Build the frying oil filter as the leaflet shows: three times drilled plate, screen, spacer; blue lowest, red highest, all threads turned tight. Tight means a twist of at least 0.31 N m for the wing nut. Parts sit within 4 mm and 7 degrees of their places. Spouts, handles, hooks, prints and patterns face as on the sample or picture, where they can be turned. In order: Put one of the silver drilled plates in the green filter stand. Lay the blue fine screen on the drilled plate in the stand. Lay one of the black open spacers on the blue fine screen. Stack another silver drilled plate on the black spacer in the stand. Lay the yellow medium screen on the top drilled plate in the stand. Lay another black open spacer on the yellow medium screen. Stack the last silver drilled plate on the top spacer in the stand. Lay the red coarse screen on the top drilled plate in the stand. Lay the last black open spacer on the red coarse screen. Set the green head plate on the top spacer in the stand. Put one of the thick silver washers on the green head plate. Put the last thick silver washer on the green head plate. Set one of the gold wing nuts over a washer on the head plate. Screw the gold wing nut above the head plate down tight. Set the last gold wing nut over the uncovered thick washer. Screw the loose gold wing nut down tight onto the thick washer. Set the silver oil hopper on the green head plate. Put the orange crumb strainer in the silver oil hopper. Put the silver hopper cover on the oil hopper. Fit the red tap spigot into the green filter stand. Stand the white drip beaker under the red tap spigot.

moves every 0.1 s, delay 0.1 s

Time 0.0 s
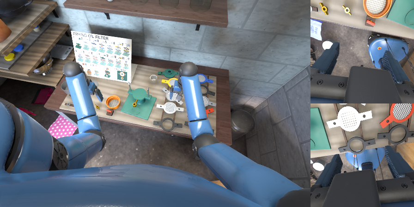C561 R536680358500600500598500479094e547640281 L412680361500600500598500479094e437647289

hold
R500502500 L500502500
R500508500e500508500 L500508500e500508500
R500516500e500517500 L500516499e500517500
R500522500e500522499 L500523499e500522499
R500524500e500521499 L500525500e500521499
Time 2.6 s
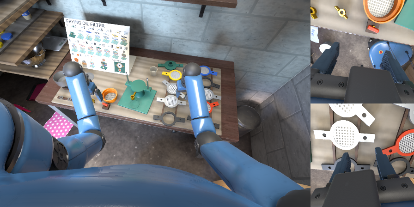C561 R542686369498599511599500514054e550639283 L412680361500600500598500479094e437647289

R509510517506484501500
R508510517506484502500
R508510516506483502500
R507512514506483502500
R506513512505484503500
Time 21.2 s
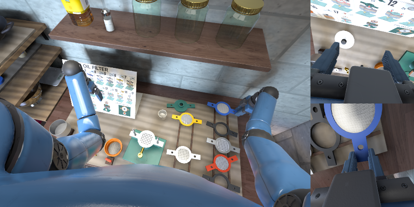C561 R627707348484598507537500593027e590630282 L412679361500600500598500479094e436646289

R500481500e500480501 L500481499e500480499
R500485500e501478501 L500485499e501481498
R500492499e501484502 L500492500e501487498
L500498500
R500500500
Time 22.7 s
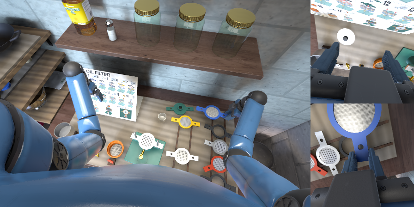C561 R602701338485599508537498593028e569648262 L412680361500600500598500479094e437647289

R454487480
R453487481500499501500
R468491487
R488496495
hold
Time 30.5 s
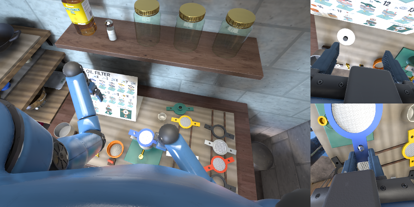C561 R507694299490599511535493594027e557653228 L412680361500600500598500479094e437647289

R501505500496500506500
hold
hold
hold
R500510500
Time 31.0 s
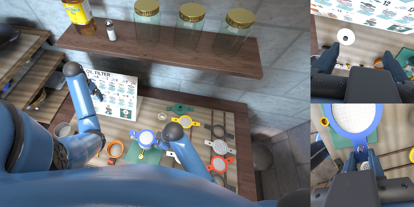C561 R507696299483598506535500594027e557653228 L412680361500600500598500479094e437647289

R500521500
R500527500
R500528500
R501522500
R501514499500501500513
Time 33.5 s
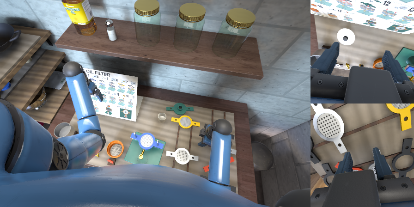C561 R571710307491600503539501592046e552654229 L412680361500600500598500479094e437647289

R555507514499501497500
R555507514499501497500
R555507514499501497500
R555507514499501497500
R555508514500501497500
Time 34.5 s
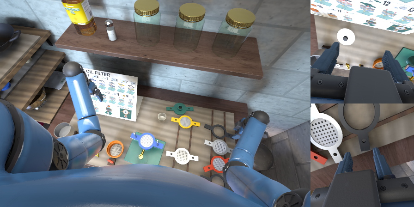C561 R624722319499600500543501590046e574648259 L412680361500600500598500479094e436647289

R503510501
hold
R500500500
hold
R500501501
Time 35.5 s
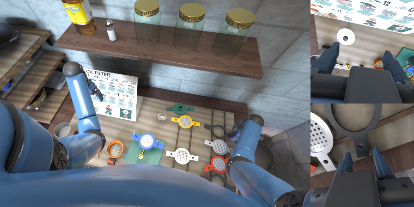C561 R625734319499600500544500590046e577646262 L412680361500600500598500479094e437647289

R500510500500500499460
R500506500500500499460
R500502500500500500460
hold
hold
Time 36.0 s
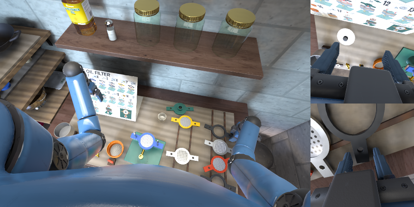C561 R625737319500600500544500590033e578645263 L412680361500600500598500479094e437647289

R500500500500500500466
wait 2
R500499500
R500493500
R498485499
R492478496501499500500
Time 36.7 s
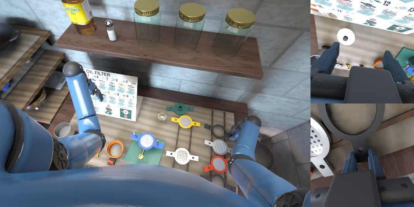C561 R625735319500600500544500590027e577646261 L412680361500600500598500479094e437647289

R483474492
R475474489501499500500
R471478487501499500500
R475485489501499500500
R483491492
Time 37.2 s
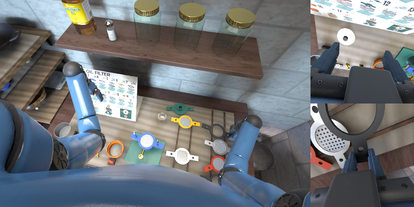C561 R614722314501600502542498591027e565652249 L412680361500600500598500479094e437647289

R492496496
hold
hold
hold
hold
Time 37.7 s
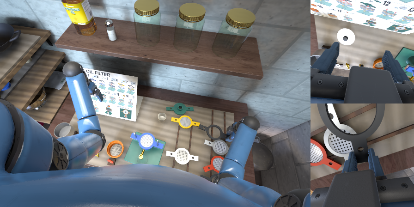C561 R610721313501600502541498591027e563652247 L412680361500600500598500479094e437647289

B499505500
B498513500
R498499500 B497523500
B496531500
B495539499
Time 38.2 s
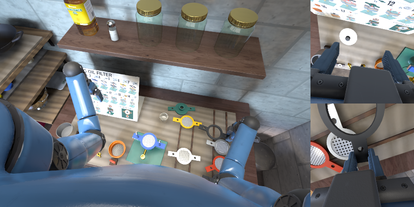C561 R609721313500600502542498591027e559652248 L411680361499600500598501479094e433647289

B494544499
B494548500
B494549500
B493549499
B493547499
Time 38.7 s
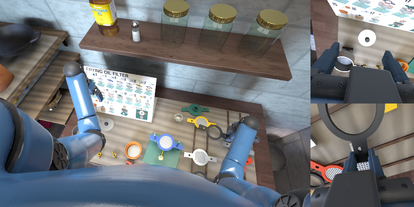C561 R610720313501600502542498591027e561652247 L412680361500600500598500479094e434647289

B494544500
B495539500
B496533500
B497525500
B498516500
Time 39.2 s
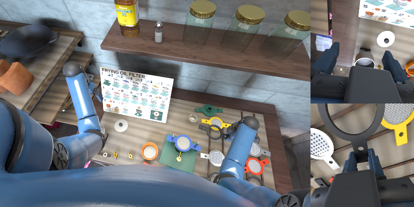C561 R611720313501600502541498591027e563652247 L412681361500600500598500479094e437647289

B499507499
hold
hold
hold
hold
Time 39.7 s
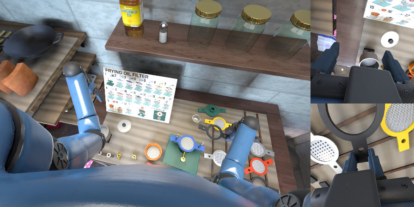C561 R610721313501600502542498591027e562652247 L412680361500600500598500479094e436647289

hold
hold
hold
hold
hold
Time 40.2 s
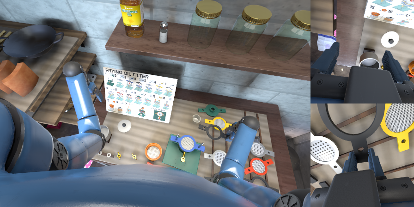C561 R610720313501600502542498591027e564652247 L412680361500600500598500479094e437647289

R498491499
R495479498501500500500
R492468497502499501500
R489460496502499501500
R487454495502499501500
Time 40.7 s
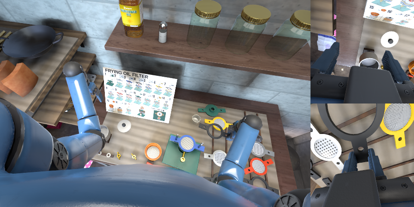C561 R608710312500600504541496591027e561653244 L412680361500600500598500479094e437647289

R485453493502499501500
R481455491502499501500
R475459489503499501500
R465472486502499500500
R456486482501498499500
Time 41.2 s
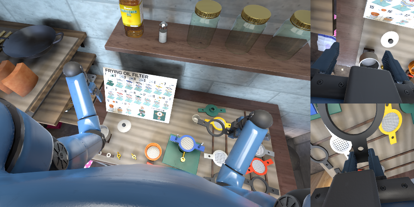C561 R596686307500600510539491592027e555654236 L412680361500600500598500479094e436647289

R452494480500498499500
R453498480500498499500
R457502482499498499500
R463504485
R472504489499499500500
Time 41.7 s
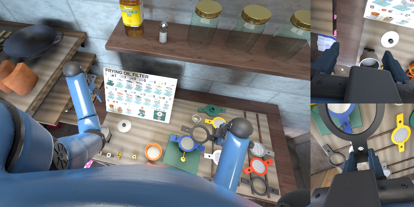C561 R572684298503600509536490593027e550652219 L412680361500600500598500479094e437647289

R481504493
R491503496
hold
R500500500
hold
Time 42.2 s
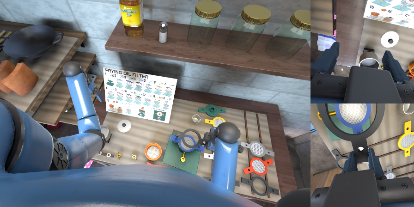C561 R565685295503600508535491593027e550652215 L412680361500600500598500479094e437647289

R500501500
R500505500
R499509499
R499509499499500499500
R500508500499500498500
R499508500499499497500
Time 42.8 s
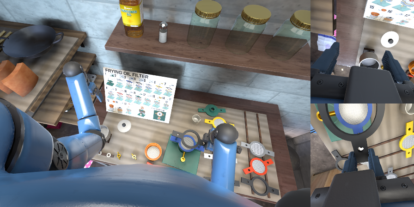C561 R565689295504600507535492593027e551652214 L412680361500600500598500479094e437647289

R499509500499499496500
R499511499
R499512499499499500500
R501510499496500505500
R502509500493500508500
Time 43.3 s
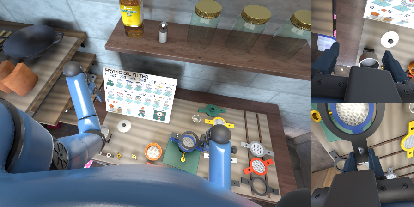C561 R564695295507600505535492593027e551652215 L412680361500600500598500479094e437647289

hold
R500501500499500501500
hold
hold
R500508500
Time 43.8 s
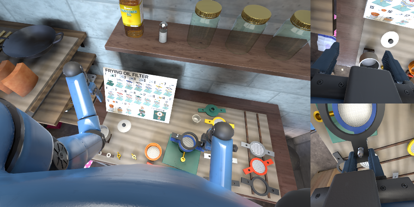C561 R565697295501600500535500594027e551652217 L412680361500600500598500479094e437647289

R500518500
R500524500
R500524500
R500519500
R500512500500500500513
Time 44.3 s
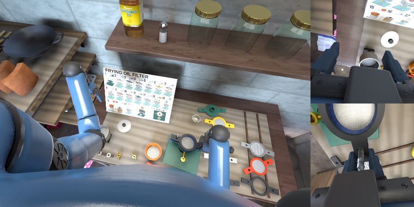C561 R565707295501600500535500594027e550652216 L412680361500600500598500479094e437647289

R500506500
R500502500
hold
hold
hold
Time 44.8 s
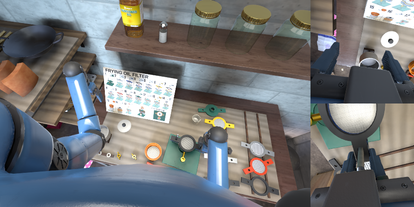C561 R565710295501600500535500594040e550652216 L412680361500600500598500479094e437647289

R502499500
R508494497
R515489495500500500506
R524487492500499500500
R532489491500497500500
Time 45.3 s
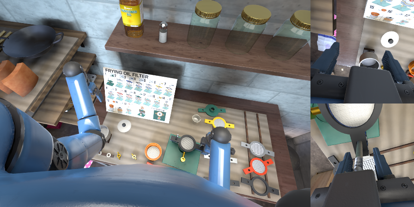C561 R569707294500600500535500594046e548652216 L412680361500600500598500479094e437647289

R542497491499496500500
R550505491499496500500
R552511490500495500500
R552515490500495500500
R551518490500496499500
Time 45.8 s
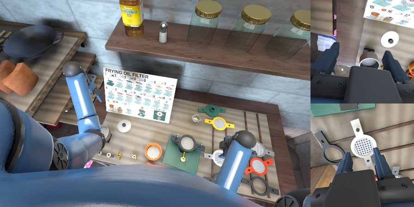C561 R594708288499600500527501596046e547653226 L412680361500600500598500479094e437647289

R550521490500496499500
R545524490500495499500
R536526492500495499500
R522524495500496499500
R510519498
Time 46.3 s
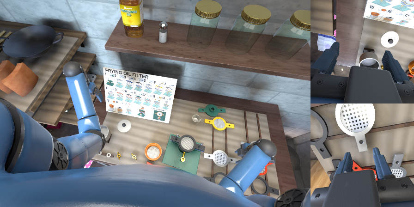C561 R618721282499600500519500598046e555654235 L412680361500600500598500479094e437647289

R503510499500499499500
R500503500
hold
R500500500
R500501500
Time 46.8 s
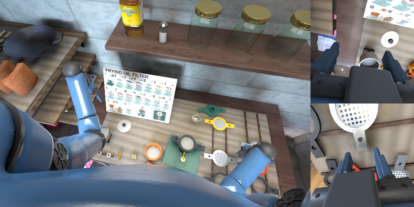C561 R619725282500600500518500598046e556654235 L412680361500600500598500479094e437647289

R500510500
R499519499
R499521499
R499519500
R500515500
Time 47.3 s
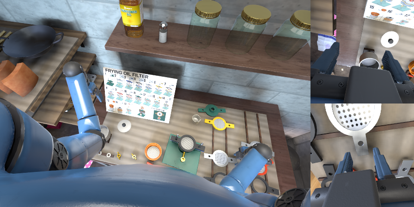C561 R619733282500600500518500598046e557654236 L412680361500600500598500479094e437647289

R500510500500500500460
R500505500500500500460
R500502500500500500460
R500500500500500500462
R500500500
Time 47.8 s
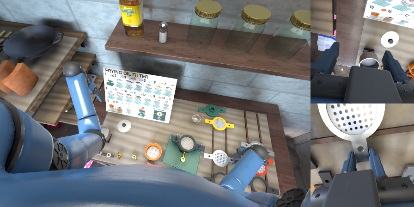C561 R619737282500600500518500598027e558654237 L412680361500600500598500479094e437647289

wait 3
R500499500
R500492500
R500483500501501500500
R499473500
R498464500502502501500
